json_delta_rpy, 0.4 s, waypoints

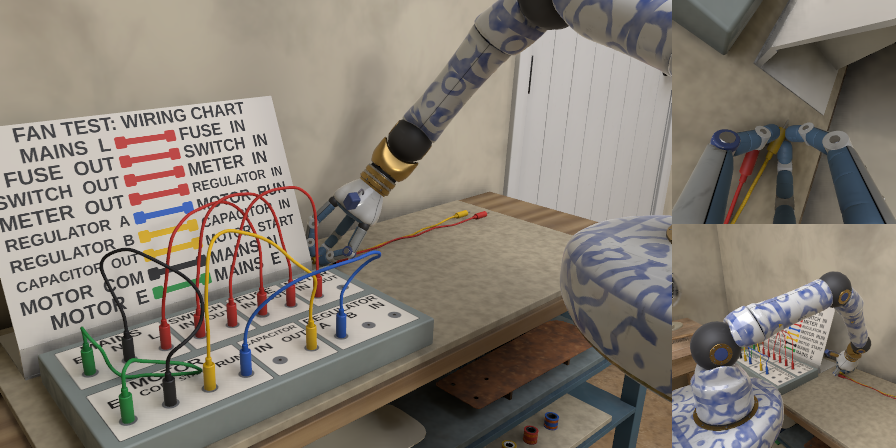R 667 116 29, 28 58 -77, 95 -4 31, 10, tips 0 -14 145, 9 5 144, -12 8 146. Base. Camera -167 764 461, 73 -60 -34, -64 -77 0

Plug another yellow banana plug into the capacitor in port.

{"arm": {"position": {"x": 1.0, "y": -0.7, "z": 0.4}, "rotation": {"roll": 0.0, "pitch": 0.2, "yaw": -0.2}, "grip": 0.09, "thumb": {"thumb_x": 0.0, "thumb_y": -1.2, "thumb_z": 0.2}, "index": {"index_x": 1.5, "index_y": 0.5, "index_z": 0.0}, "middle": {"middle_x": -1.2, "middle_y": 0.5, "middle_z": 0.2}}, "base": {"forward": 0.1, "left": 0.1, "turn_left": 0.0}}
